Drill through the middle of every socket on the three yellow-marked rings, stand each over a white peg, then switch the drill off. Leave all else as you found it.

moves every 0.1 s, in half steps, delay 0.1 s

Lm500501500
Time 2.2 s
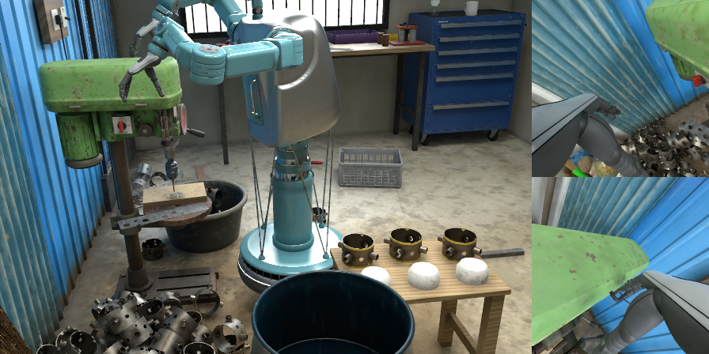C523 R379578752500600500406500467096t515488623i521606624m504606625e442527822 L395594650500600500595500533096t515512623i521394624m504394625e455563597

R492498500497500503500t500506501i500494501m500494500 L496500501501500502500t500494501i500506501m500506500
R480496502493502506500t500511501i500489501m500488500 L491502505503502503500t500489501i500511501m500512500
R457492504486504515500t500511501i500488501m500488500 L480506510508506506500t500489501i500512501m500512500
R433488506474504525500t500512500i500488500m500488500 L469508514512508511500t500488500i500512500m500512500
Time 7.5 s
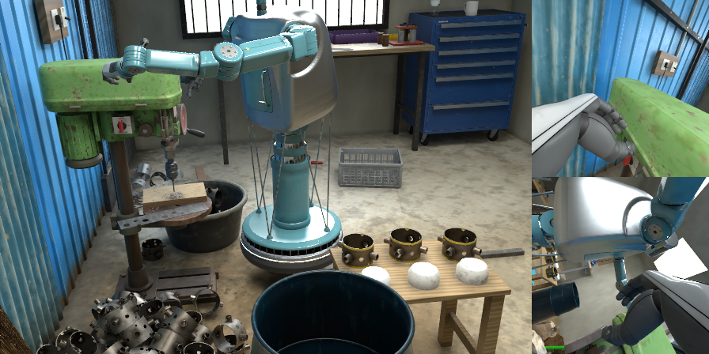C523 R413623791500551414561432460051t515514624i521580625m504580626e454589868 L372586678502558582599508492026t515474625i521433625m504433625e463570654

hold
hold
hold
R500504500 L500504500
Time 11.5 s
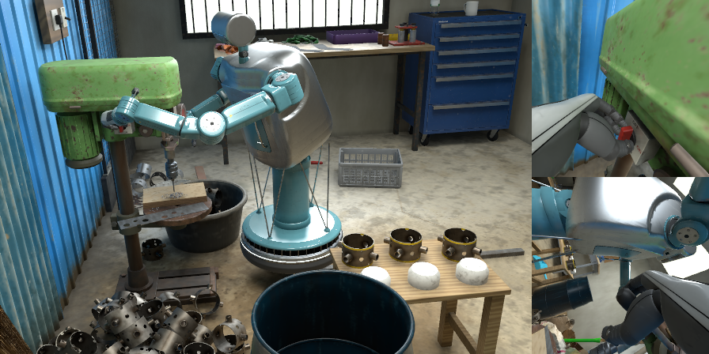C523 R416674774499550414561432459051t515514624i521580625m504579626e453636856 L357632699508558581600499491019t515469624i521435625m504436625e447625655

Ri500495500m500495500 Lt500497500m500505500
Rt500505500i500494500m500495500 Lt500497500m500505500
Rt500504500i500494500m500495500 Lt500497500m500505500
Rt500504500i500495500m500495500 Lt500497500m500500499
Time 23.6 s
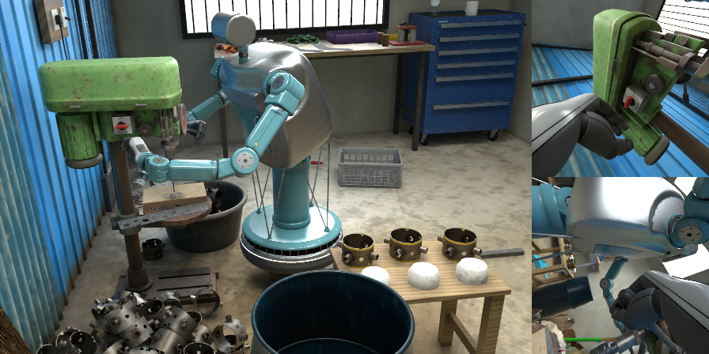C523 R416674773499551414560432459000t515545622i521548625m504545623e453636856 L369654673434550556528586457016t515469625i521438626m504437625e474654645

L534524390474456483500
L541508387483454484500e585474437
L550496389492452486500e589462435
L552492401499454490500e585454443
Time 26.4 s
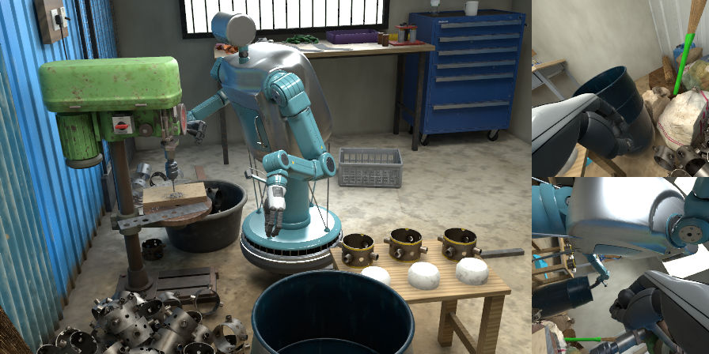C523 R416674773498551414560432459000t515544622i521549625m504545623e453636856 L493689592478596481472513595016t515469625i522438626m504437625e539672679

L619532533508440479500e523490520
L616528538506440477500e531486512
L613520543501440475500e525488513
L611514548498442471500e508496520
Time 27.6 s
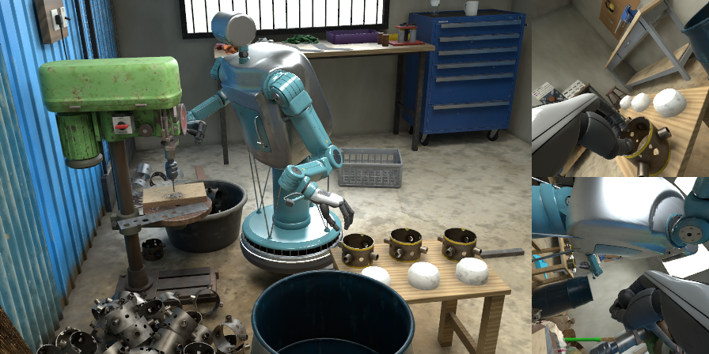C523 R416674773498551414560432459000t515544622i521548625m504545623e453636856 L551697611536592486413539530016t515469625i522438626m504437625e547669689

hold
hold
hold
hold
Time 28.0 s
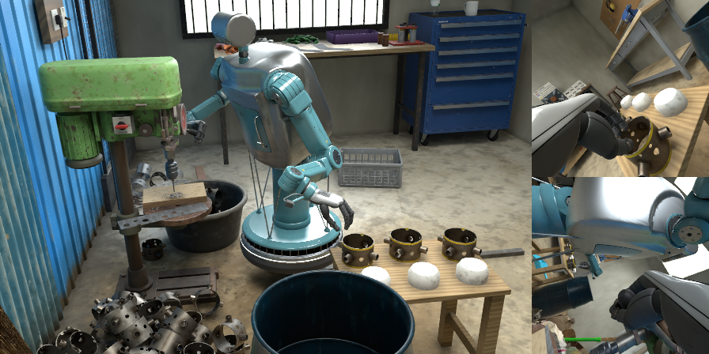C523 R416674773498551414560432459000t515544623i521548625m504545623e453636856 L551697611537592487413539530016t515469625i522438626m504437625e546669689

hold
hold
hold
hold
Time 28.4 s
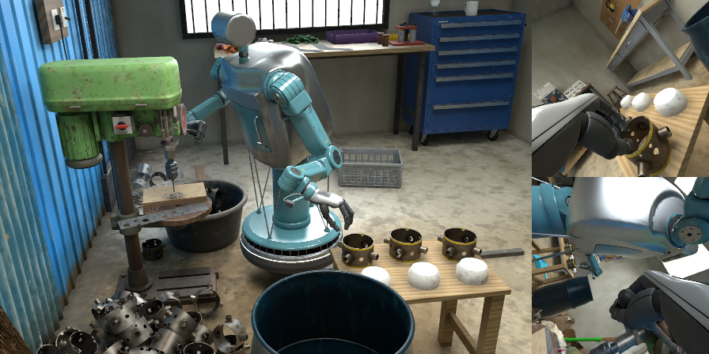C523 R416674773498551414560432459000t515544623i521548625m504545623e453636856 L550697611537592487413539530016t515469625i522438626m504437625e546669689

Rt512532481
Ri496468479
hold
hold
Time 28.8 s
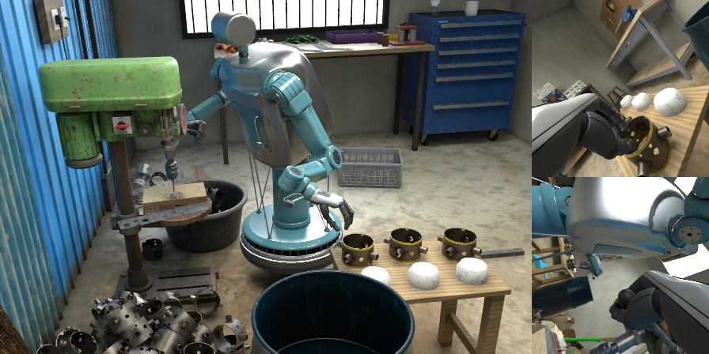C523 R416674773498551414560432459000t515544623i521548625m504545623e453636856 L550697611537592487413539530016t515469625i522438626m504437625e546669689

hold
hold
hold
hold
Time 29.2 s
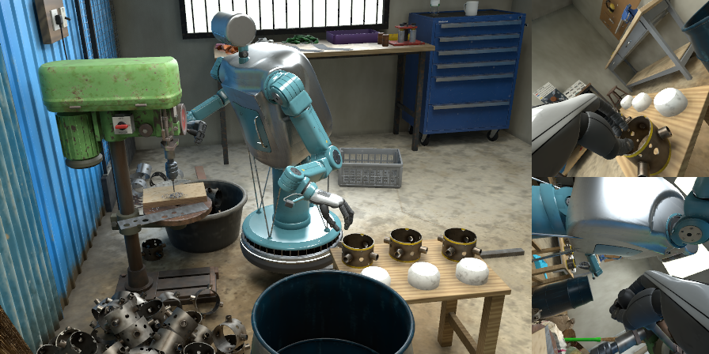C523 R416674773499551414560432459000t515544622i521548625m504545623e453636856 L550697611537592487413539530016t515469625i522438626m504437625e546669689

hold
hold
hold
hold
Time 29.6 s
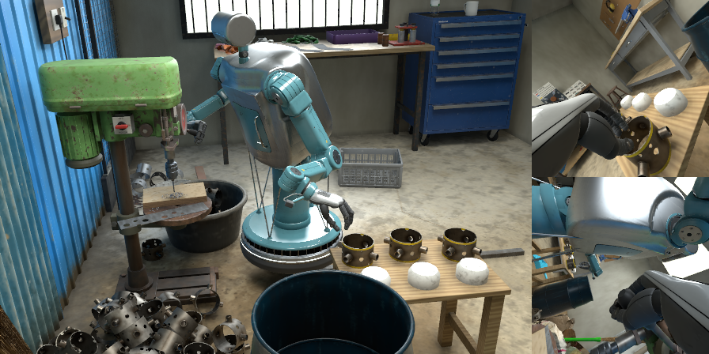C523 R416674773499551414560432459000t515544622i521548625m504545623e453636856 L550697611537592487413539530016t515469625i522438626m504437625e546669689

hold
hold
hold
hold
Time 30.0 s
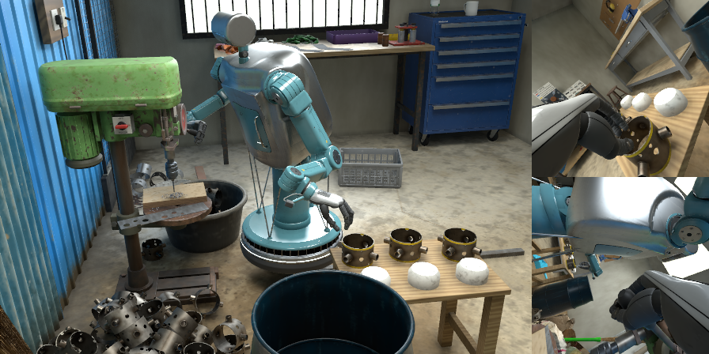C523 R416674773499551414560432459000t515544622i521548625m504545623e453636856 L550697611537592487413539530016t515469625i522438626m504437625e546669689

hold
hold
hold
hold
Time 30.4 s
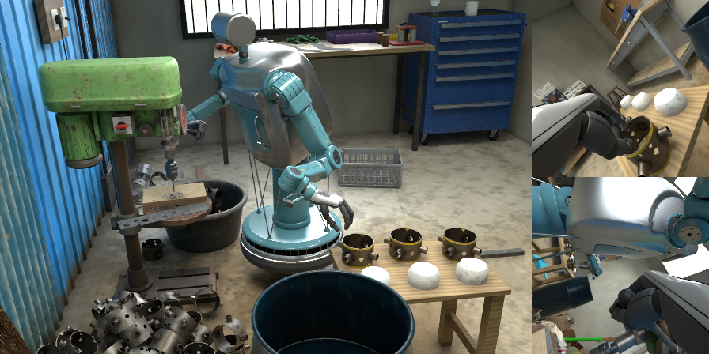C523 R416674773499551414560432459000t515544622i521548625m504545623e453636856 L550697611537592487413539530016t515469625i522438626m504437625e546669689

hold
hold
hold
hold
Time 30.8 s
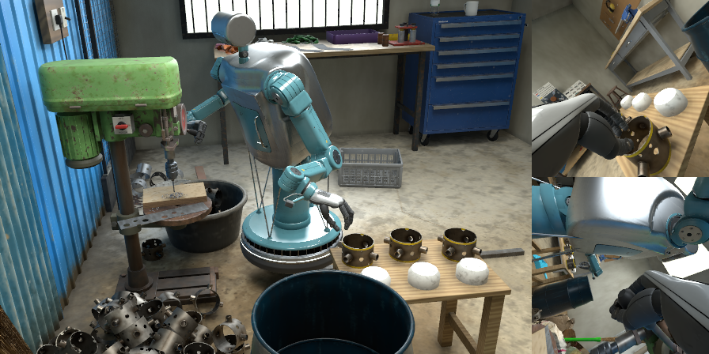C523 R416674773499551414560432459000t515544622i521548625m504545623e453636856 L550697611537592487413539530016t515469625i522438626m504437625e546669689

Ri496468479
hold
hold
hold
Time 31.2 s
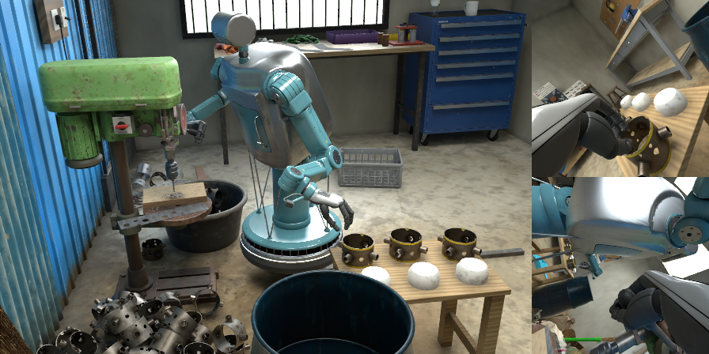C523 R416674773499551414560432459000t515544622i521548625m504545623e453636856 L550697611537592487413539530016t515469625i522438626m504437625e546669689

hold
hold
hold
hold
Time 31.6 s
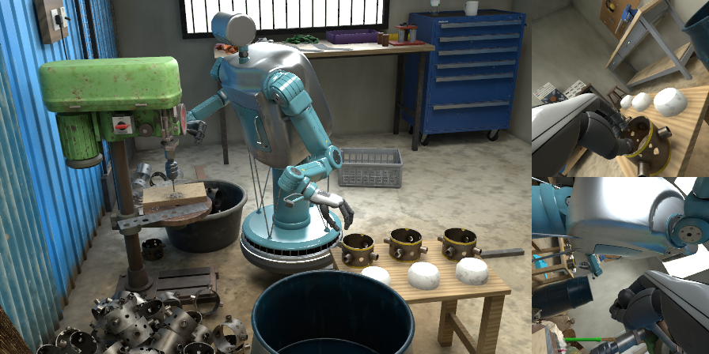C523 R416674773499551414560432459000t515544622i521548625m504545623e453636856 L550697611537592487413539530016t515469625i522438626m504437625e546669689

hold
hold
hold
hold
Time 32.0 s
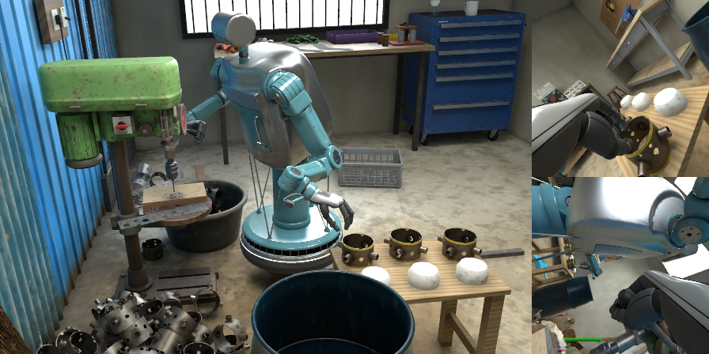C523 R416674773499551414560432459000t515544622i521548625m504545623e453636856 L550697611537592487413539530016t515469625i522438626m504437625e546669689

hold
hold
hold
hold
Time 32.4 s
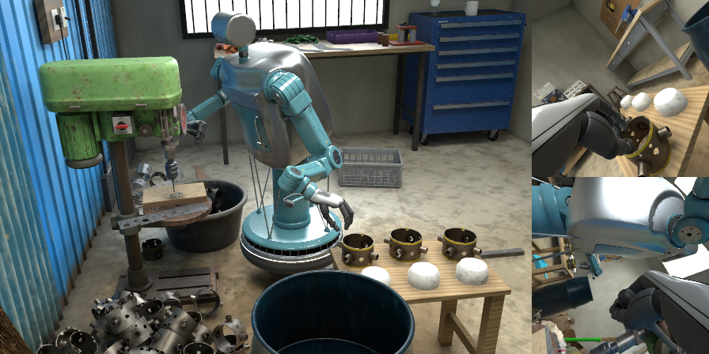C523 R416674773499551414560432459000t515544622i521548625m504545623e453636856 L550697611537592487413539530016t515469625i522438626m504437625e546669689

hold
Rt513532482
hold
hold
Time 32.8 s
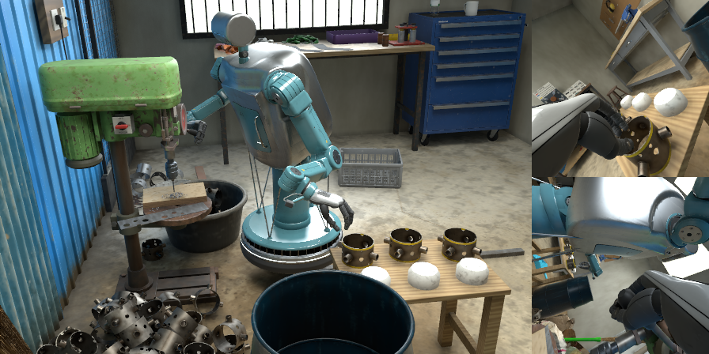C523 R416674773499551414560432459000t515544623i521548625m504545623e453636856 L550697611537592487413539530016t515469625i522438626m504437625e546669689

hold
hold
hold
hold
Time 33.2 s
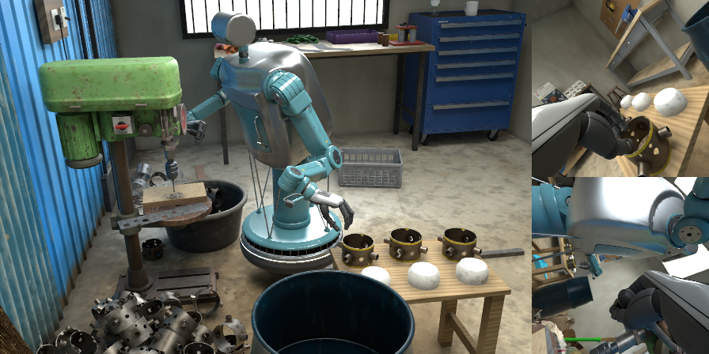C523 R416674773499551414560432459000t515544623i521548625m504545623e453636856 L550697611537592487413539530016t515469625i522438626m504437625e546669689

hold
hold
hold
hold
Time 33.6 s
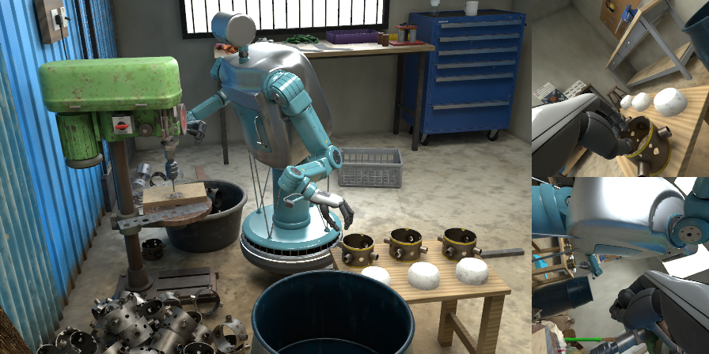C523 R416674773499551414560432459000t515544623i521548625m504545623e453636856 L550697611537592487413539530016t515469625i522438626m504437625e546669689

hold
hold
hold
hold
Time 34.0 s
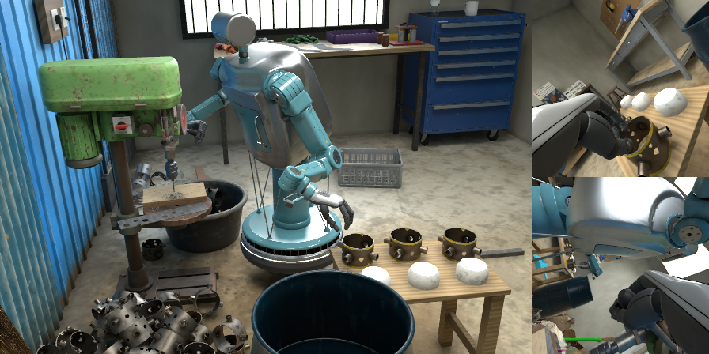C523 R416674773499551414560432459000t515544623i521548625m504545623e453636856 L550697611537592487413539530016t515469625i522438626m504437625e546669689

hold
Ri496467479
Rt513532481
hold
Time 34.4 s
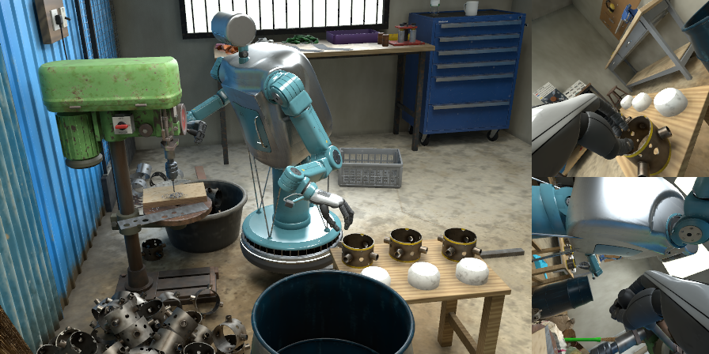C523 R416674773499551414560432459000t515544623i521548625m504545623e453636856 L550697611537592487413539530016t515469625i522438626m504437625e546669689

hold
Rt513531482
Ri496466478
hold
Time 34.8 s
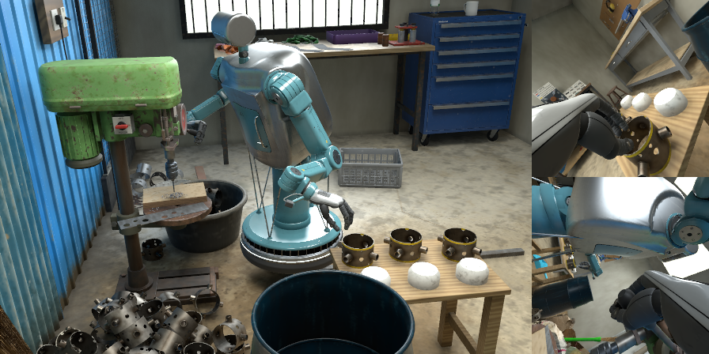C523 R416674772498551414560432459000t515544623i521549625m504544623e453636856 L550697611537592487413539530016t515469625i522438626m504437625e546669689

hold
L502506501
L505516503
L505530503
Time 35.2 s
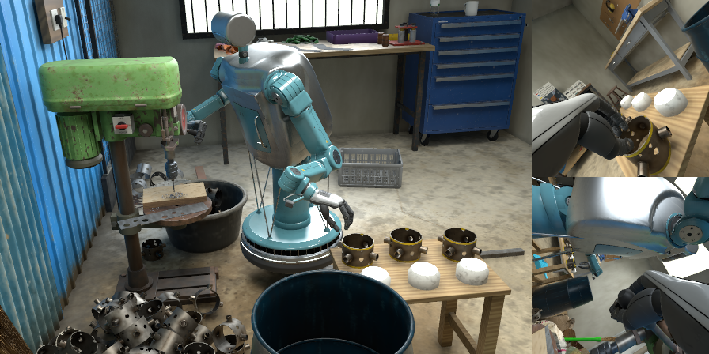C523 R416674772498551414560432459000t515544623i521549625m505544622e453636856 L551698611537592487413539530016t515469625i522438626m504437625e546669689

L505540503
L505542503
L502542501
L500540500
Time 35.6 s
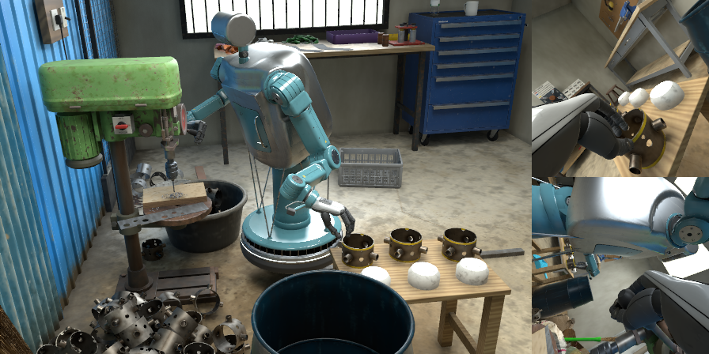C523 R416674772498551414560432459000t515544623i521549625m505544622e453636856 L552705611537592487413539530016t515469625i522438626m504437625e545670691

L500536500t500497500i500504500m500503500
L500526500t500495500i500506500m500505500e502500499
L501516502t500494500i500506500m500505500
L500508500t500495500i500507500m500505500
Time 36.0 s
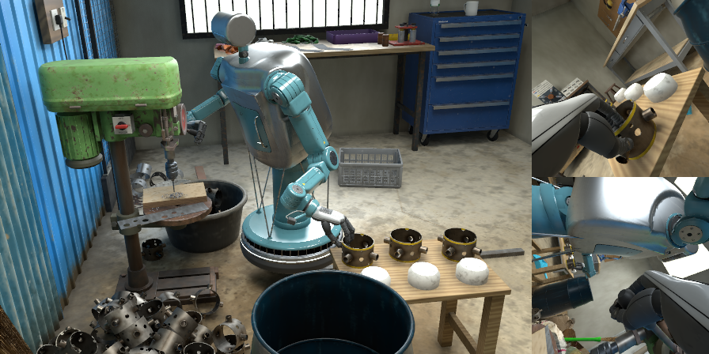C523 R416674772498551414560432459000t515544623i521549625m505544622e453636856 L552713611537592487413539530011t515467625i522441626m504440625e544670691

Lt499500500i500507500m500505500
Lm500505500
Li499503499m500505500
Lt501490497i499508497m500501499
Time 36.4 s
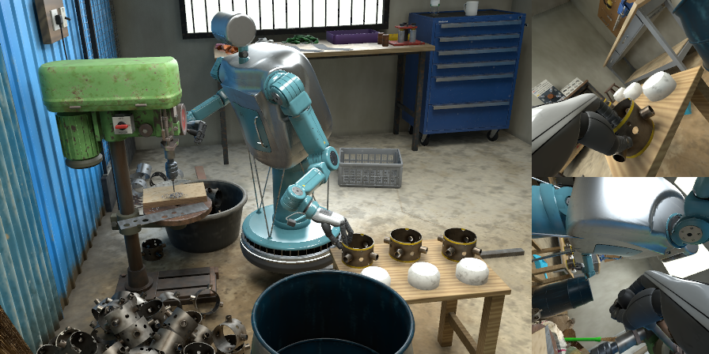C523 R416674772498551414560432459000t515544623i521548625m505544622e453636856 L552714611537592487413539530004t515465625i522445627m504446626e544670691

Lt502482494i498511495m500502497
Lt503477491i499513494m500504496
L501498502t503478492i499512495m500505497
L501492502t503480492
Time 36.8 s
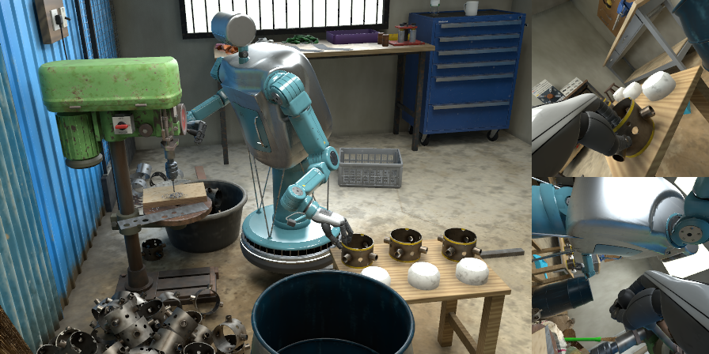C523 R416674772498551414560432459000t515544623i521548625m505544622e453636856 L552714611536592487413539530000t515463624i521449625m504447624e544670691

L500488500499500496500
L498480501496500493500m501506497
L498472501495500491500
L499468502497500490500
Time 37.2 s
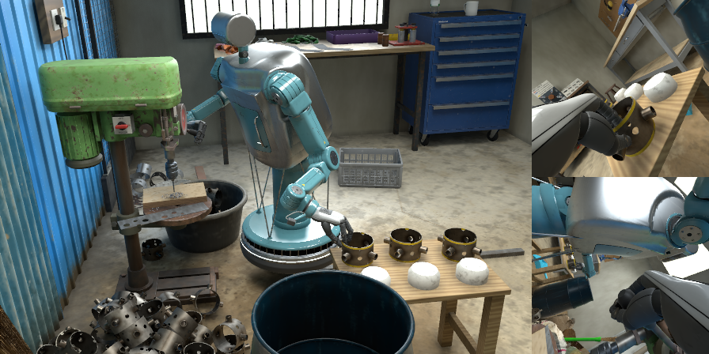C523 R416674772498551414560432459000t515544623i521548625m505544622e453636856 L552713611537592487413540530000t515462624i522450625m504446625e544670691

L498470501498500492500
L498482501
L500492500
hold
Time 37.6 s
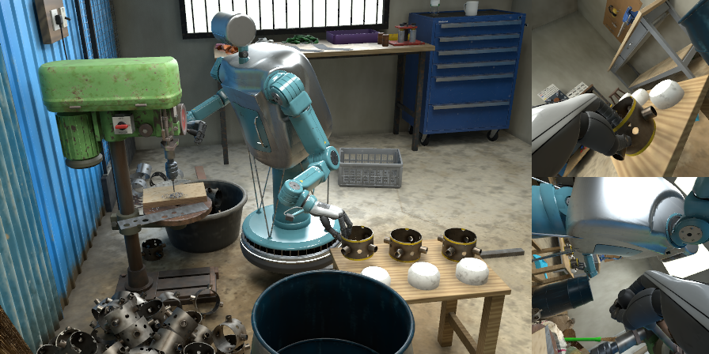C523 R416674772498551414560432459000t515544623i521548625m505544622e453636856 L552707611542590485415544529000t515462624i522450625m505446625e544670691

hold
hold
hold
L500496500
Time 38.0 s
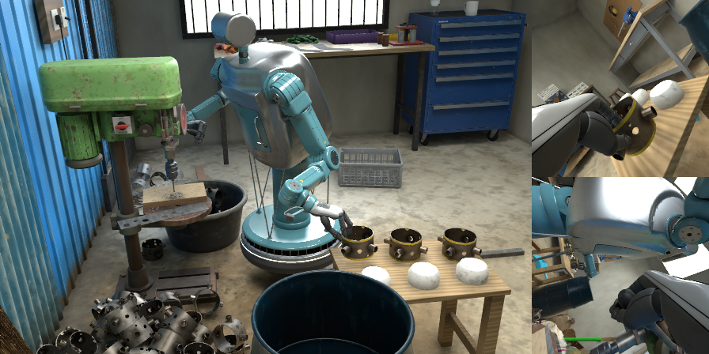C523 R416674772498551414560432459000t515544623i521548625m505544622e453636856 L552707611542590485415544529000t515462624i522450625m505446625e544670691

L499496498
hold
hold
hold
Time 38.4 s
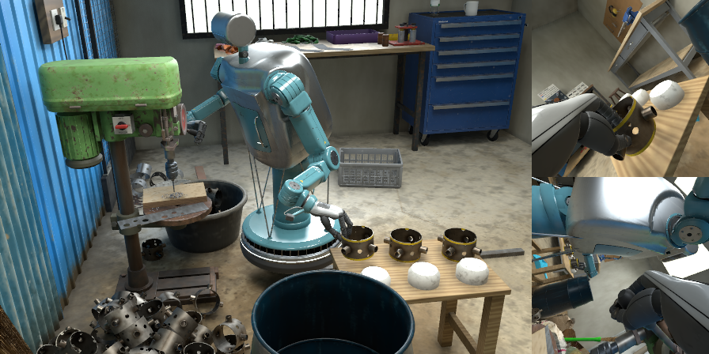C523 R416674772498551414560432459000t515544623i521548625m505544622e453636856 L552707611542590485415544529000t515462624i522450625m505446625e544670691

hold
hold
hold
Lt504480493
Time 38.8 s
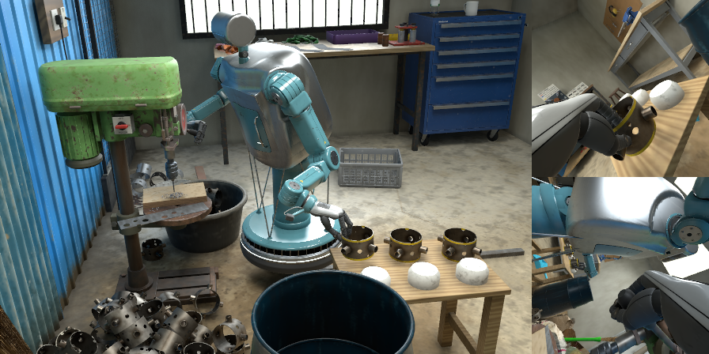C523 R416674772498551414560432459000t515544623i521548625m505544622e453636856 L552707611542590485415544529000t515462624i522450625m505446625e544670691

hold
L492494500
L480492498498500501500
L458488492499502504500
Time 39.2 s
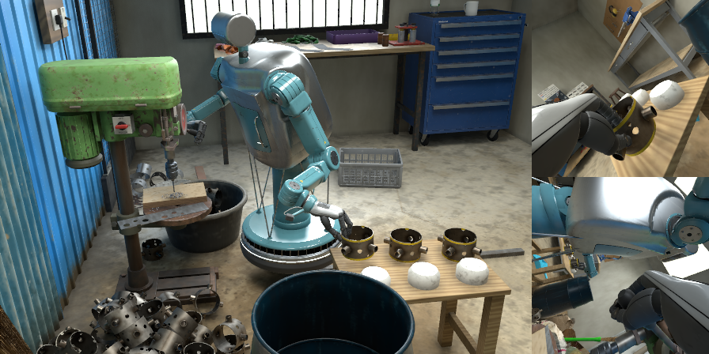C523 R416674772498551414560432459000t515544623i521548625m505544622e453636856 L552707611542590485415544529000t515462624i522450625m505446625e544670691

L431484487502506506500e474512475
L403476483502516506500e468512470
L385470485501526504500e467512472
L376468489501534502500e468512476
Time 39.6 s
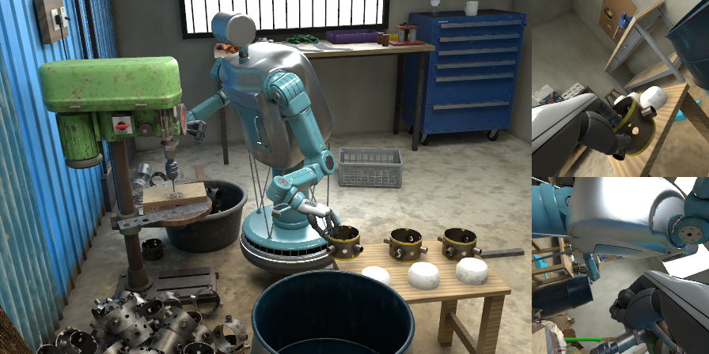C523 R416674772498551414560432459000t515544623i521548625m505544622e453636856 L540705609538591484415541533000t515462624i522449625m505446625e539673686

L375470494501538502500e468510478
L375470500500540500500e468508478
Ri496466477 L372472505499540498500t504479492i498511496e465508479
L372474512498540501500e459508481
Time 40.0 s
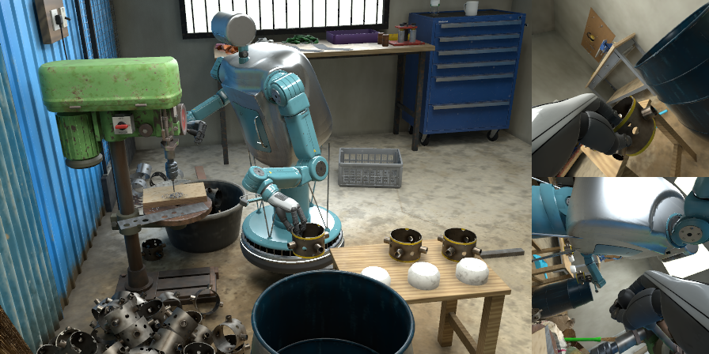C523 R416674772498551414560432459000t515544623i521548625m505544622e453636856 L510698607530592475427539556000t515462624i522449625m505446625e532675681

L374476517500538500500e454508485
L373478524500538500500e450508486
L375482529500538500500e447506491
L377484535500536500500e448504495
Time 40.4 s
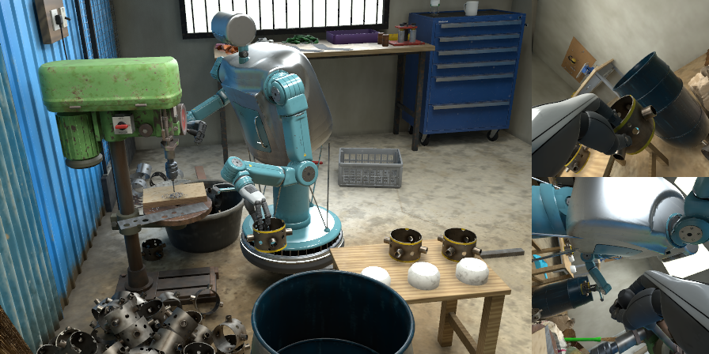C523 R416674773498551414560432459000t515544623i521548625m505544622e453636856 L483693610522592468446539575000t515462624i522450626m505446625e521677677

L377484543498536501500e446502500
L380488551498536501500e450502507
L386492557500538500500e453502510
L391496566500538500500e457500515
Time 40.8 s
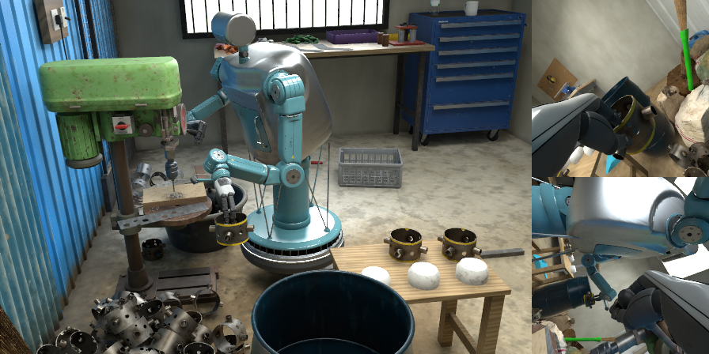C523 R416674773498551414560432459000t515544623i521548625m505544622e453636856 L456690618513592463468540586000t515462624i522450626m505446625e510677677

L395498575500538500500e462498520
L400502584500540500500e467498522
L408508590500540500500e475498526
L416512596501540502500e483500528
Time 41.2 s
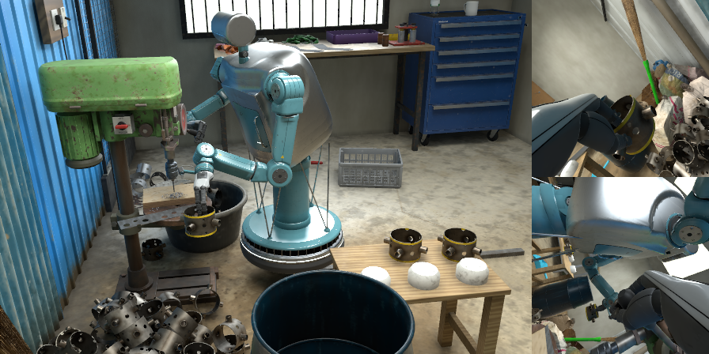C523 R416674773498551414560432459000t515544623i521548625m505544622e453636856 L436690631504592461490539591000t515462624i522450626m505446625e501677681

L427514604501542502500e490500524
L435520611501544502500t505479491e497500503
L447524614500546500500
L458528617500546500500e507502510
